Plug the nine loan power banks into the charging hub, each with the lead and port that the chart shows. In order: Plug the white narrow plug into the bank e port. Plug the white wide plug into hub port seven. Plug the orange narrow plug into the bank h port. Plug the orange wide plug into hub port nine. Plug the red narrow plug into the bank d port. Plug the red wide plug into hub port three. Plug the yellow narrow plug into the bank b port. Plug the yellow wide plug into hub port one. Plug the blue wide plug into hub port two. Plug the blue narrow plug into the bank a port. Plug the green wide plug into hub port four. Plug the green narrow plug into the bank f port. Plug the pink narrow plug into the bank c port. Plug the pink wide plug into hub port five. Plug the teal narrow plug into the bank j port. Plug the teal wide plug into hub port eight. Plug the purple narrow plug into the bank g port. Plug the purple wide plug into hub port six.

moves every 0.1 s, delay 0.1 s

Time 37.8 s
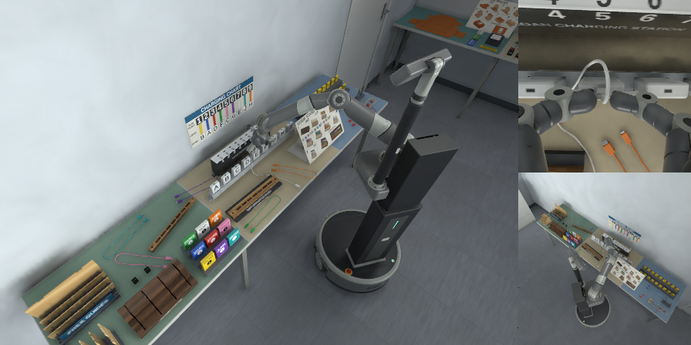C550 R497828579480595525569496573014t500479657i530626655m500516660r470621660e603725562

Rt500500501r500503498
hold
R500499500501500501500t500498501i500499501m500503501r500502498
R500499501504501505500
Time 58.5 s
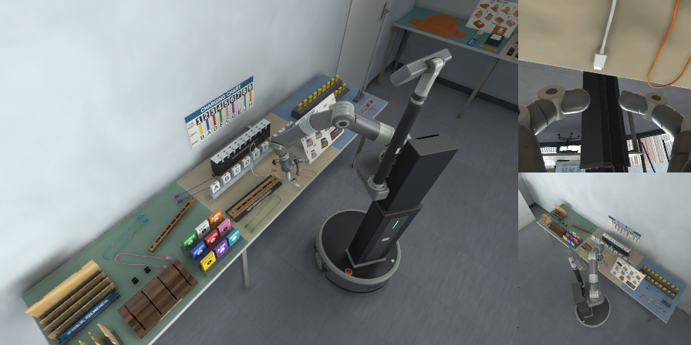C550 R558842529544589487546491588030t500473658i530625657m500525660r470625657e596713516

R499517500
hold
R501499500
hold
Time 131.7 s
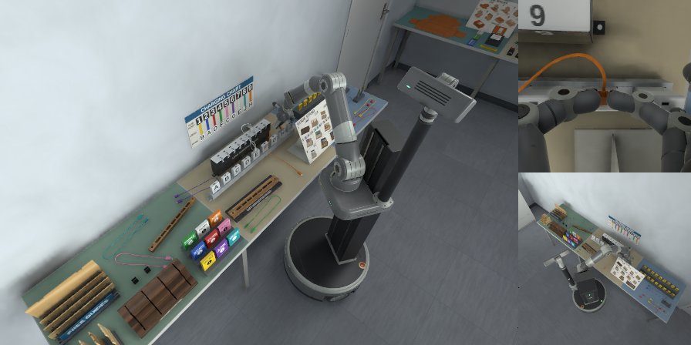C550 R537827631482596523568495573006t500484658i530594676m500512661r470594676e588696551

hold
R501501499i500501500
Rm500490494e505501502
Rt500506496m500489493
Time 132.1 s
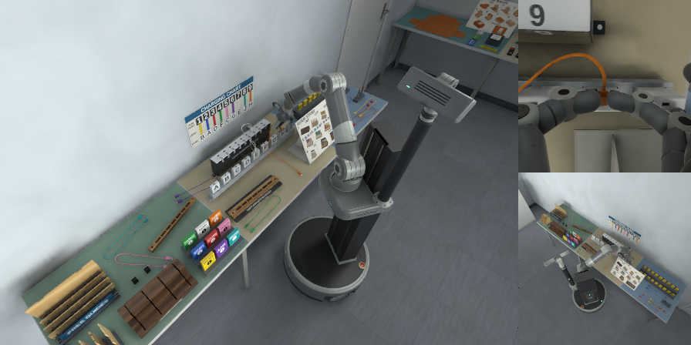C550 R537827631482596523568495573006t500484658i530594676m500512661r470594676e588696551

Rt500507496m500487493
Rt500508495m500486491
Rt500510494m500484490
hold
R500500499
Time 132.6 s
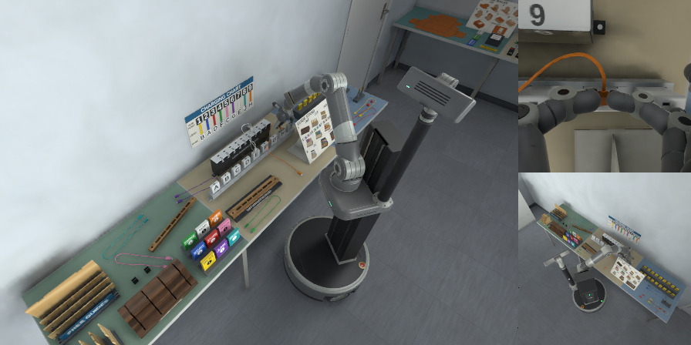C550 R537827631482596523568495573006t500483658i530595676m500512661r470594676e589697551

hold
R500501499
hold
hold
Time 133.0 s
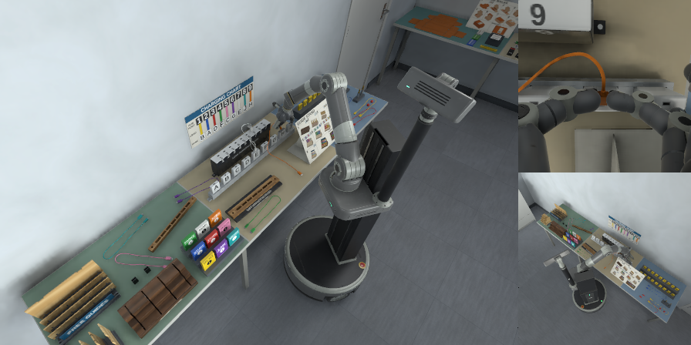C550 R537827631482596523568495573006t500483658i530595676m500512660r470594676e589697551

R502501498
R504500497499500500500
R505499496
R506499496499500499500
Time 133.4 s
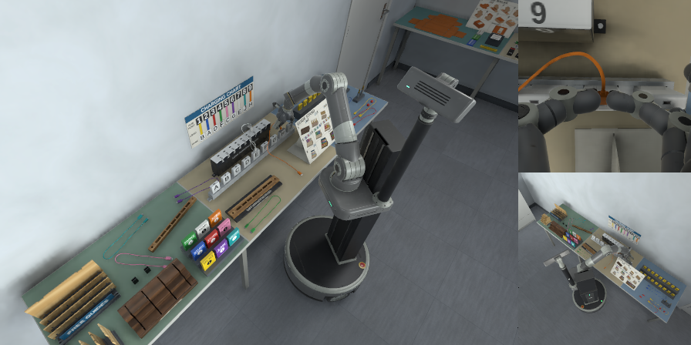C550 R537827630482596523568495573006t500483658i530595676m500512660r470594676e589696551

R505500496
R505501496499500499500
R505502496499500499500
R505503496499500499500
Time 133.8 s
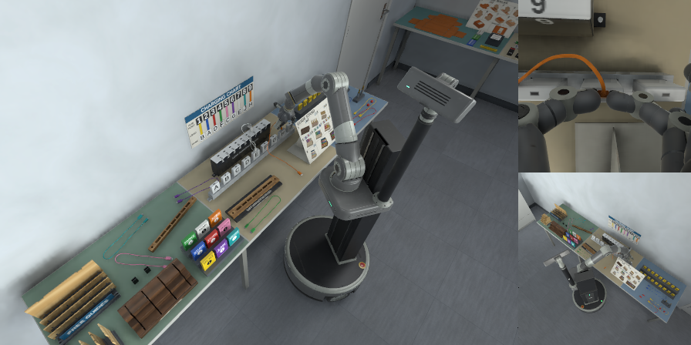C550 R539826629483596522568495573006t500483658i530595676m500512660r470594676e590695550

R503505497499500499500
R502508499
R501509500
R500510500
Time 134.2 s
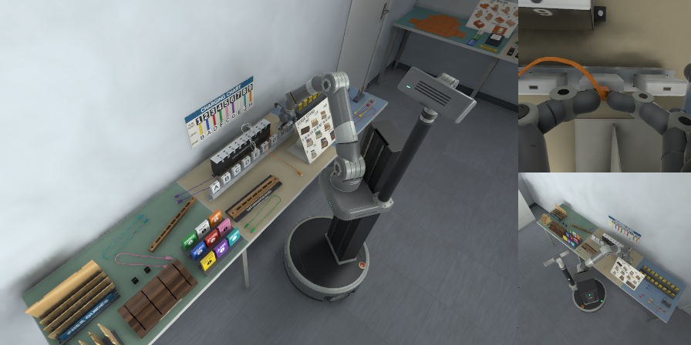C550 R541827628484596521568495573006t500483658i530595676m500512660r470594676e590695550

R500511500
R500511500
R500510500
R500512500
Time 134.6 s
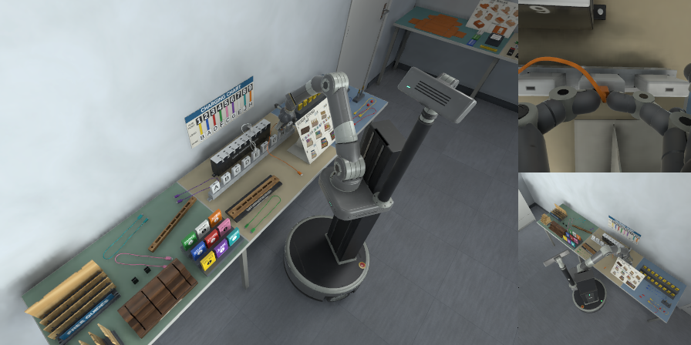C550 R541828628484596521568495573006t500483657i530595676m500512659r470594676e590695550

hold
hold
R500506500t500507497m500487495
R500502500t500503499m500495498
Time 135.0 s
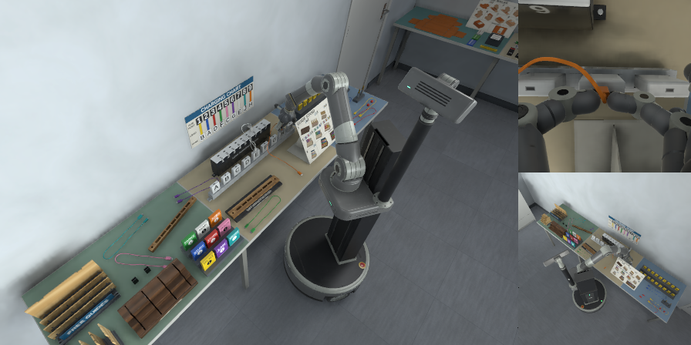C550 R541829628484596521568495573006t500483657i530595676m500513659r470594676e590696550

R500501500t500499500m500501500
R500501500t500498500m500502500
R500499500t500496500m500504500
R500497501t500496500m500504500
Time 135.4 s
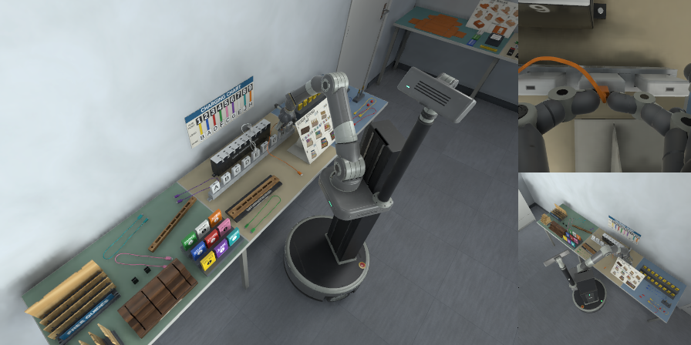C550 R541828628484596521568496573008t500482657i530595676m500513659r470594676e590695550

Ri500509496m500504500r500509496
Ri500519490m500504501r500516491
Rt500499501i500520488r500517491
Ri500516489r500516490
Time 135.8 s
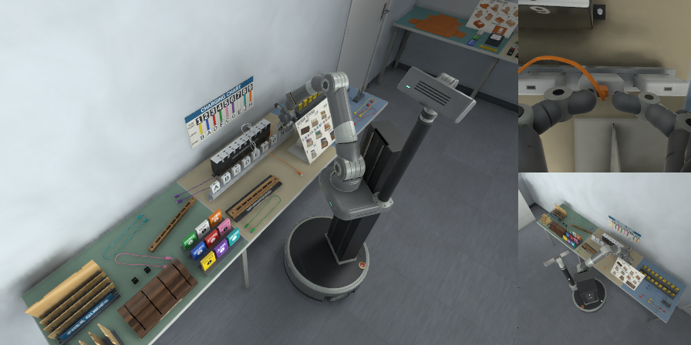C550 R541828628484596521568495573016t500479657i530607670m500518659r470604671e590695550

R500498499t500496501i500513490m500504501r500513491
R504488494t500494500m500506500r500512491
R509476488i500506495r500509493
R512463484500501498500t500496500
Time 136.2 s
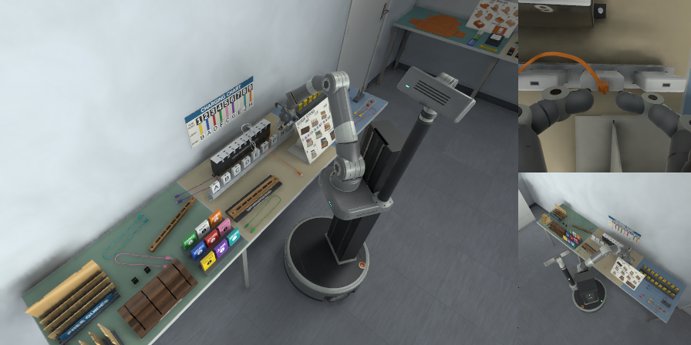C550 R542824626484596521568495573025t500475658i530622659m500523660r470621660e590693548

R513453482499501496500i500502498
R510447485497502492500
R507443488495504489500e495484473
R504443487494505488500e495487477
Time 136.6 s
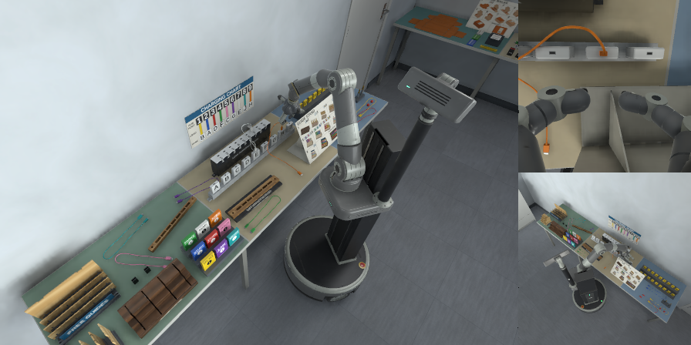C550 R547803619492598520570491571029t500473657i530624657m500525660r470625657e592682535

R505448481494504489500e496489478
R509462466494503491500e501486474
R513478452494502495500e508484469
R516491445493500500500
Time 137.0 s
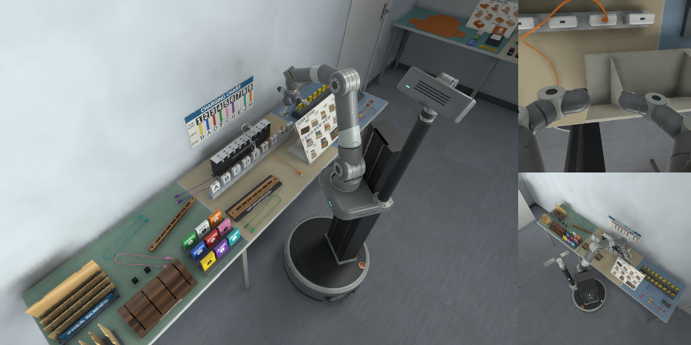C550 R551784607506599512572487568029t500472658i530625657m500525660r470625657e592676523

R518498442491499505500
R519500443490497511500
R519500443489496515500
R519501443489497517500
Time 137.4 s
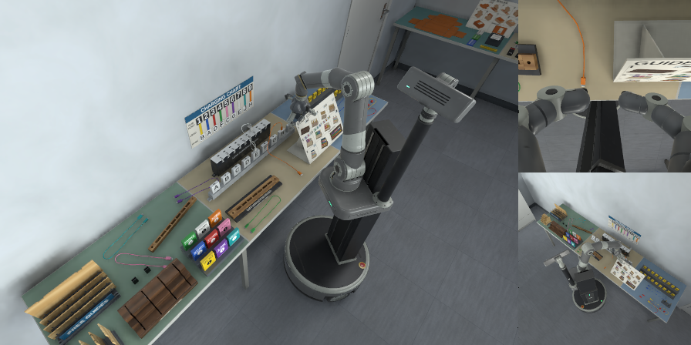C550 R558783582494600501571503571030t500472658i530625657m500525660r470625657e600669506

R519505444488497517500
R517517449488499514500
R514531457489502510500
R508546472490505503500
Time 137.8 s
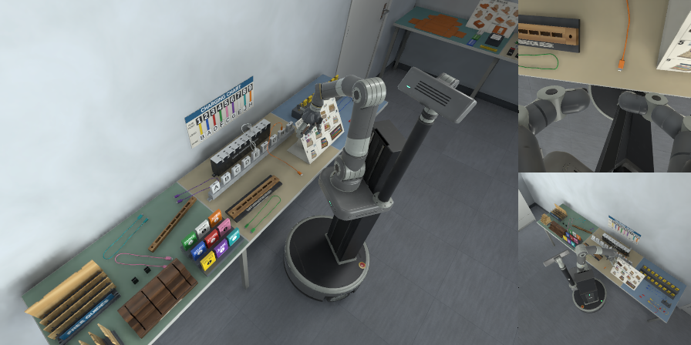C550 R565788559472595485565530570030t500472658i530625657m500525660r470625657e606666491

R504555486491509496500
R501559496493513490500
R499559499494516484500
R498557500496517480500
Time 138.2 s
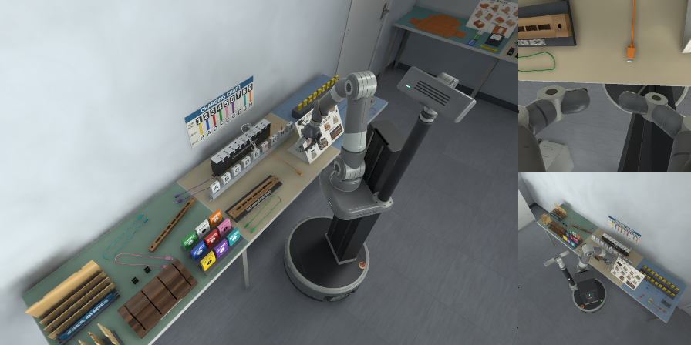C550 R567812553477595477578532554030t500472658i530625657m500525660r470625657e603669506

R497556501498518479500
R498555501499518479500
R498552501499516480500
R498544501500511486500
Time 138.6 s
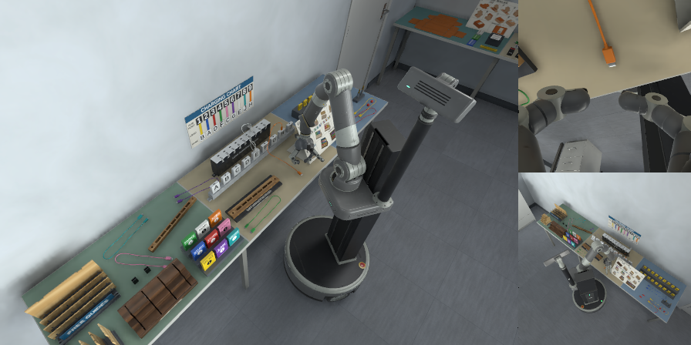C550 R567837553501597474595507530030t500472658i530625657m500525660r470625657e586679528

R499534500501507492500
R500518500501503496500
hold
hold
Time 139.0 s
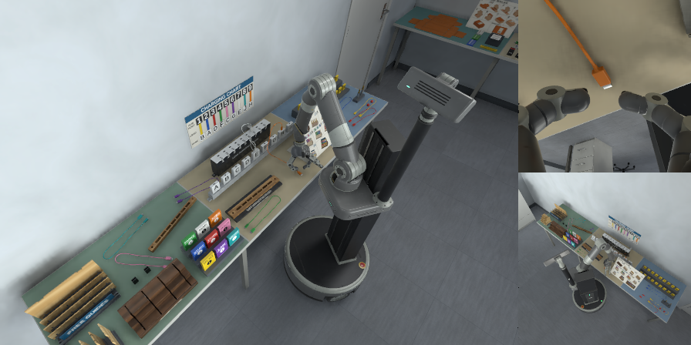C550 R567849553509596473598497521030t500472658i530625657m500525660r470625657e572691537

hold
R500505500t500501500
R499510500m500499500
R499512500
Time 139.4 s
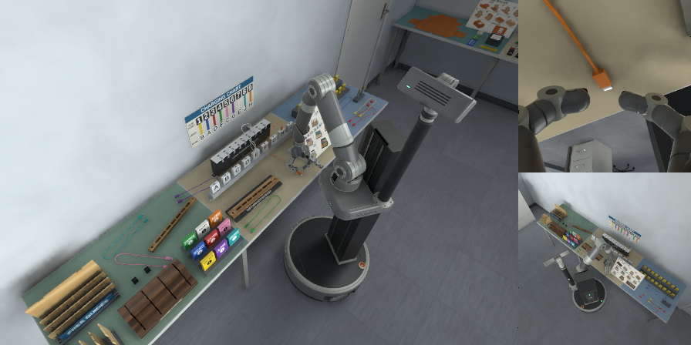C550 R566850553509596474598496521029t500473657i530625657m500525660r470625657e572691537

R500512500
R500511500
R500509500
R500506500
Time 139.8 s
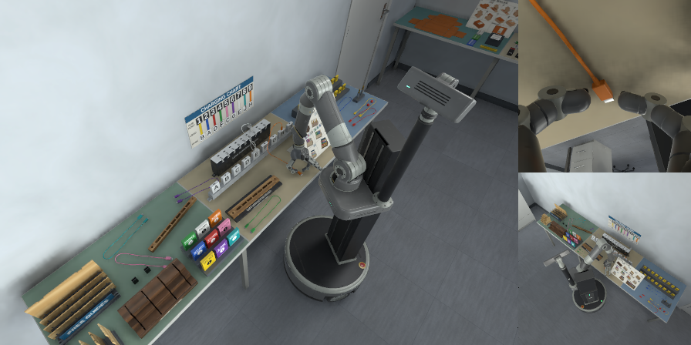C550 R566855553509596473598496521028t500473657i530625657m500524660r470625657e570695540

R500504500
hold
hold
hold
hold
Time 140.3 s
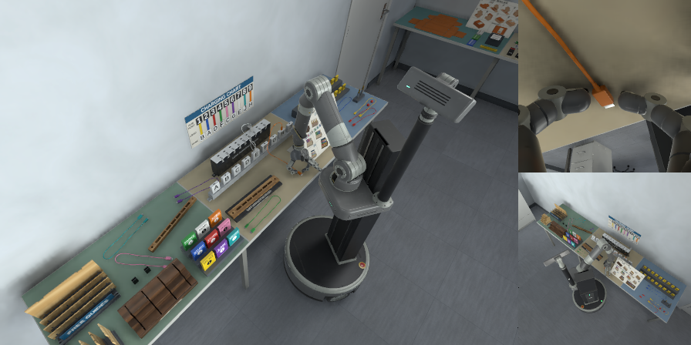C550 R566857553509596474598496521028t500473657i530625657m500524660r470625657e569696542

Rt500505500m500496500
hold
Rm500496500
Rt500503500m500496500
Rt500503500m500496500
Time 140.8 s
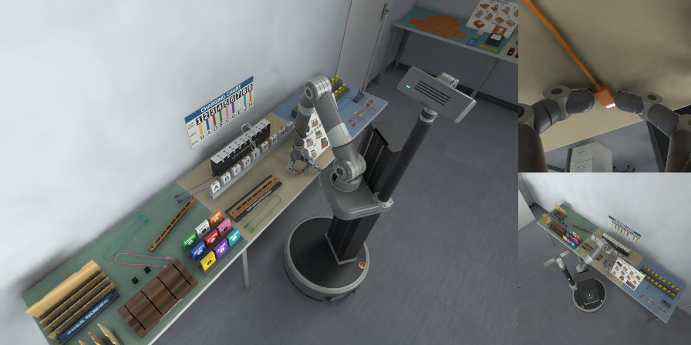C550 R566857553509596474598496521020t500478658i530625657m500520660r470625657e569696542

Rm500496500
Rt500498500m500495500
Rm500495500
Rm500495500
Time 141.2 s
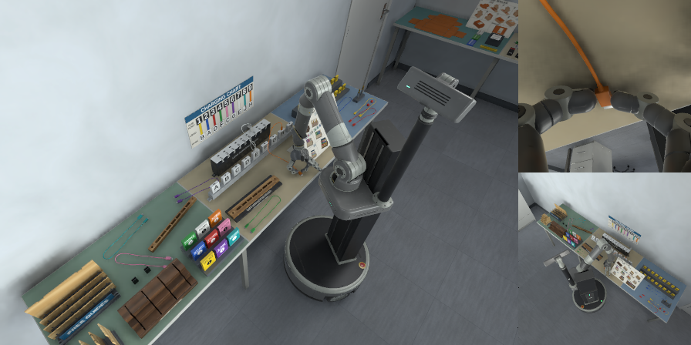C550 R566857553509596474598497521014t500479658i530625657m500516660r470625657e569696542

Rm500495500
Rm500495500
Rm500495500
Rt500504499i500499501m500497498
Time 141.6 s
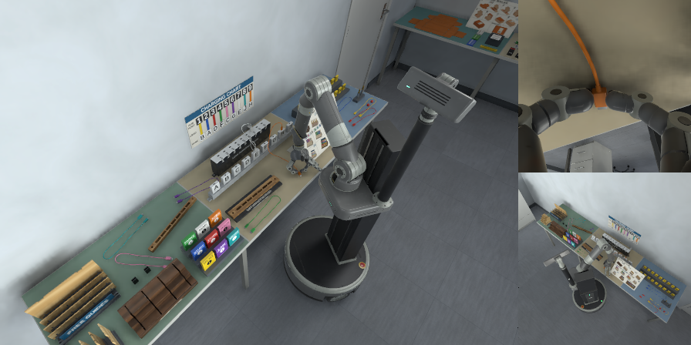C550 R566857553509596474598497521011t500476658i530625657m500511660r470625657e569696542

Rt500510496i500495505m500490493r500497503
Rt500514493i500493506m500483488r500493506
Ri500493506r500491508
Rt500515493i500492506m500480488r500492506
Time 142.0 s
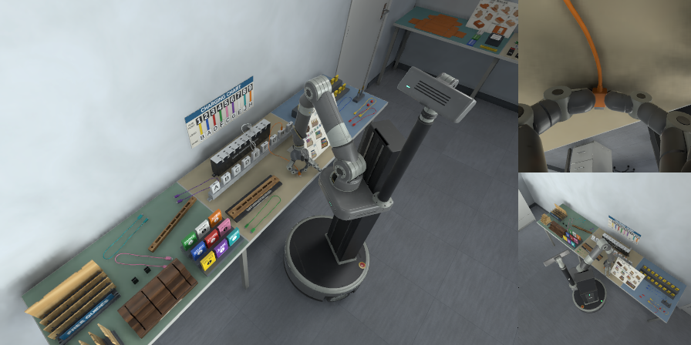C550 R566857553509596474598497521009t500478658i530620661m500510660r470621661e569696542

Ri500492506m500480487r500492506
Rt500515492m500479487r500493505
Ri500492506m500479486
hold
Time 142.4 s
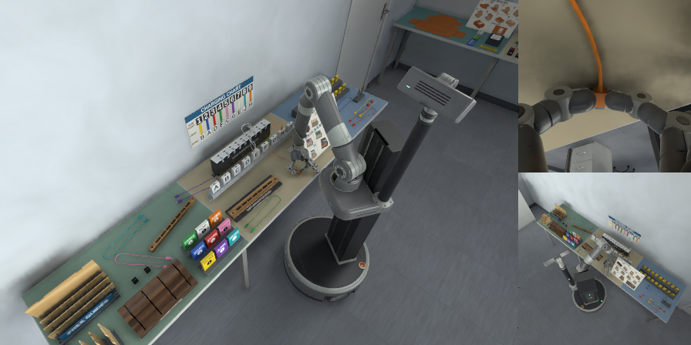C550 R566856553509596474598496521008t500479658i530616664m500510660r470608670e569696541

hold
R499489499501500501500i500492506r500502499
R498476498503499503500
R495465493506495506500i500493505
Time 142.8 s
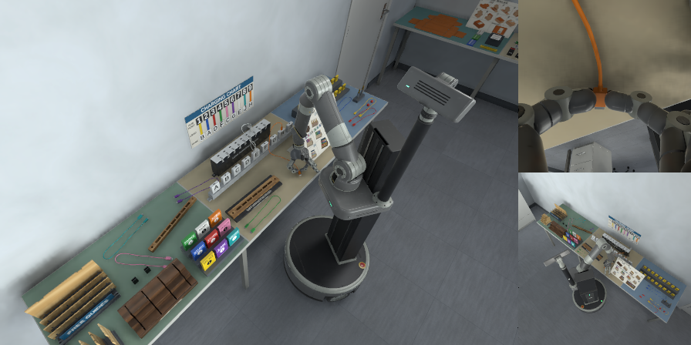C550 R566853553509597476598496521008t500479658i530611668m500510660r470607671e569694540

R490464488507489508500i500498501e526466466
R481485483500479502500e502488483
R477511481492472494500e470516503
R480527487493476492500
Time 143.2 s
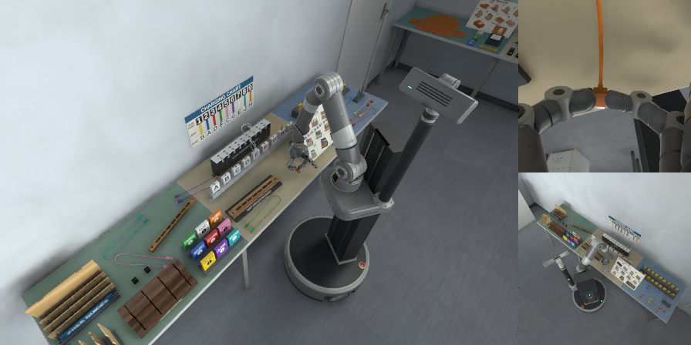C550 R560843547508598481590501544008t500479658i530604673m500510660r470608670e576683528

R489531492498486495500
R497526495501494498500
R499519498
R499510500
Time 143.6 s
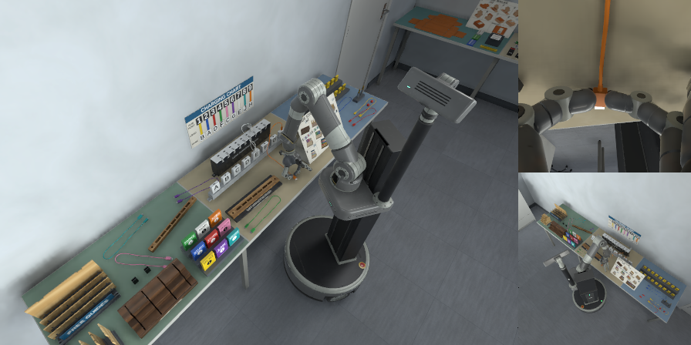C550 R556855544520596480580496560008t500479658i530605672m500510660r470608670e561694532

hold
hold
hold
Rt500511494i500501499m500484490
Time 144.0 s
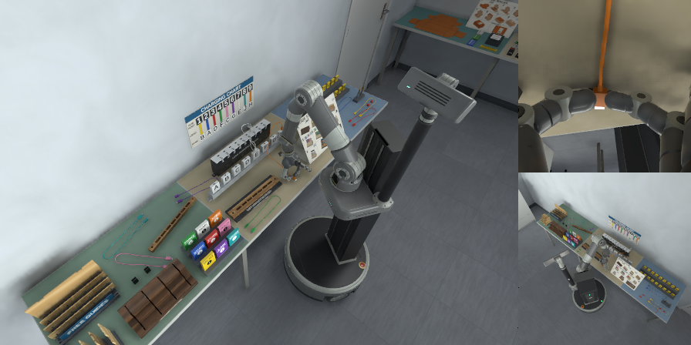C550 R556856544521596483580493559008t500479658i530606671m500510660r470608670e557695530

Rt500504498i500501500m500494497
Rt500499500m500501500
Rt500498500m500502500
Rt500496500i500498501m500504500
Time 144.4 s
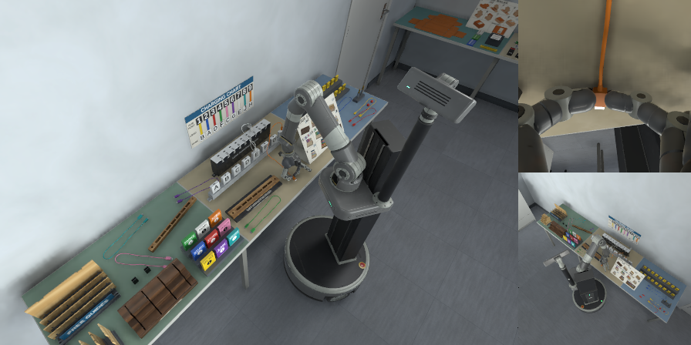C550 R556856544521596483580493559009t500479658i530607671m500510660r470608670e557695530

Rt500495500i500497502m500505500
Rt500491500i500506496m500514500r500508494
Rt500495500i500508495m500512500r500512491
Rt500498500i500516487r500512491
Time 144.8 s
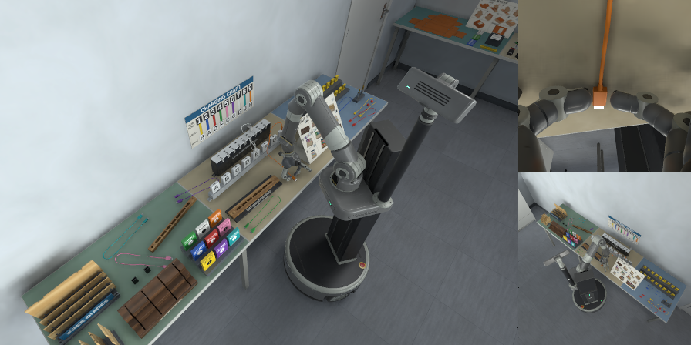C550 R556856544521596483580493560024t500473658i530610669m500519660r470611668e557695530

Ri500513489r500509493
Ri500512490r500506495
Rt500501500i500510491r500504496
Ri500505495
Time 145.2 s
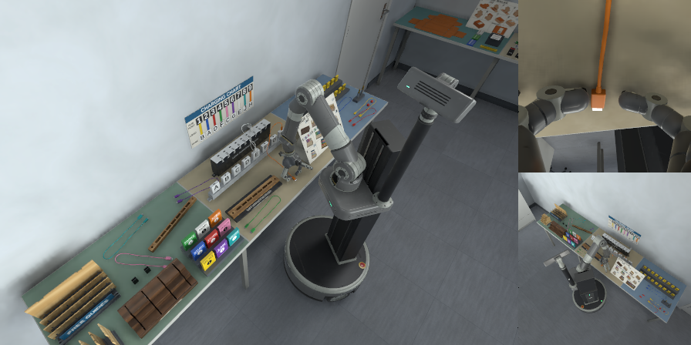C550 R556857544519596481580496560030t500472658i530623658m500525660r470623659e559696532

Ri500500499r500502498
Ri500498501
Ri500499501r500503497
Rr500505496
hold
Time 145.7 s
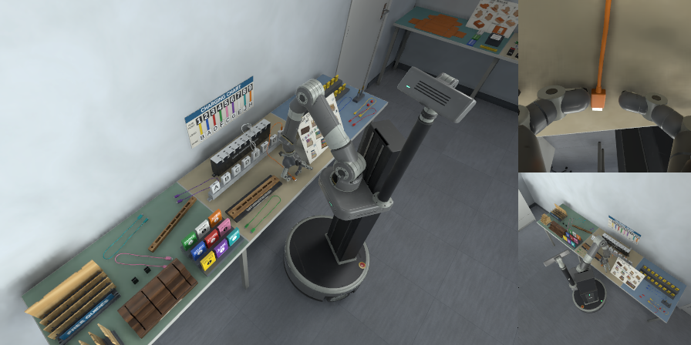C550 R556857544519596480580496560030t500472658i530625656m500525660r470621660e559696533

Rr500504496
R500499500499501499500r500501499
R500491500498506496500
R499484501497511492500
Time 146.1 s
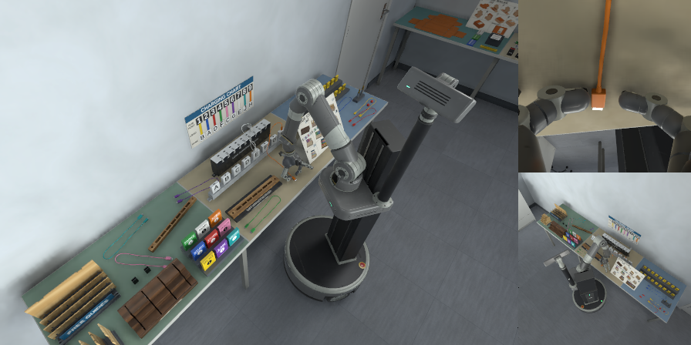C550 R556856544519596480580496559030t500472658i530625657m500525660r470625657e559696533

R497484503494511491500
R496490504491508493500
R498496504493504496500
hold
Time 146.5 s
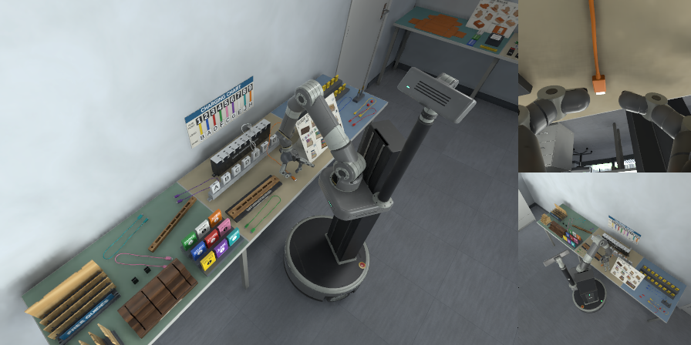C550 R555850545526591469588491547030t500472658i530625657m500525660r470625657e558697533

R500500499499500500500
hold
Rt500503500m500497500
R499504500500499500500t500503499i500499501m500495498r500498501
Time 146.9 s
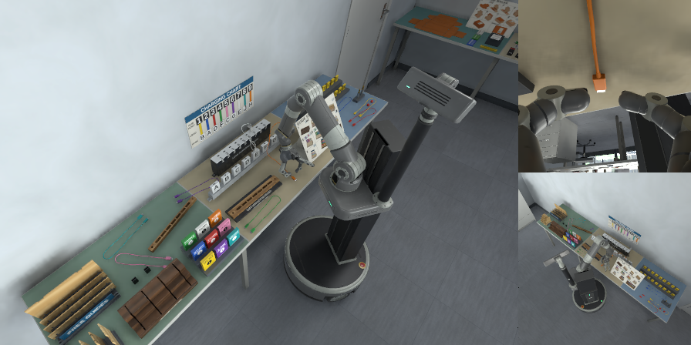C550 R555850545527590466588492547030t500472658i530625657m500525660r470625657e558698534

R497508499501498500500t500503500i500501500m500497500r500499500
R497511499502498500500t500503499i500498502m500495498r500499501
R499511499t500501500i500500499m500500501r500502499
R500509499501499500500
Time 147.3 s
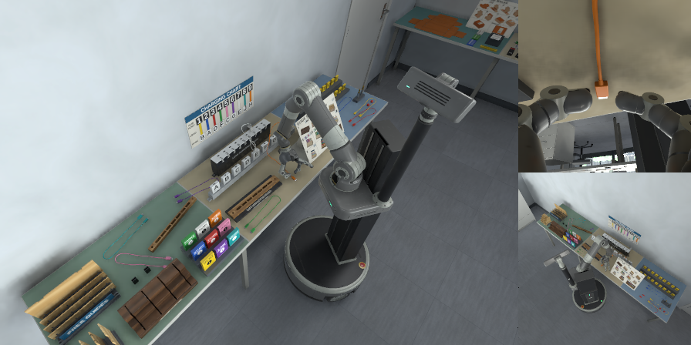C550 R554853545527590467587491549023t500475658i530625657m500521660r470623657e556700534

R500508500i500503497m500502501
R500506500
R500504500
R500502500
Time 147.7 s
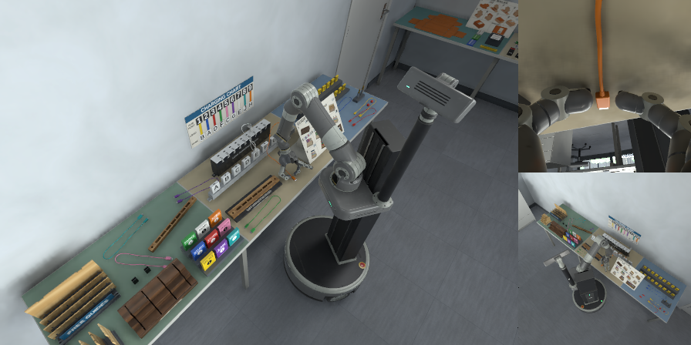C550 R554857545528591468586491549023t500476658i530621660m500522660r470625657e554702535

Ri500504496
hold
Rt500499501
R500501500500500500500t500503501i500503497m500496500
Rt500504501m500495500
Rt500504501i500503497m500495500
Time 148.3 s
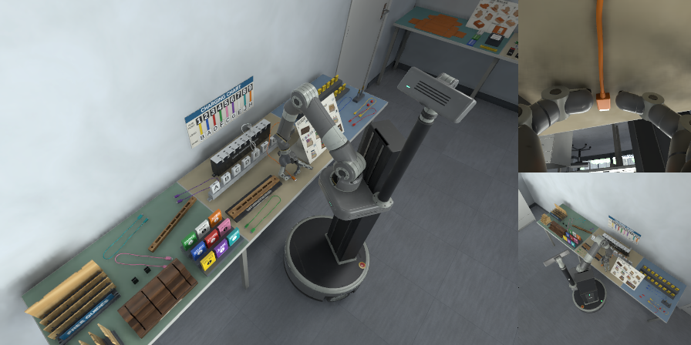C550 R554857545527591468586491549022t500477657i530622660m500521660r470625657e554702536

Rt500504501m500495500
Rm500495500
Rt500503500m500495500
Rt500503500m500495500
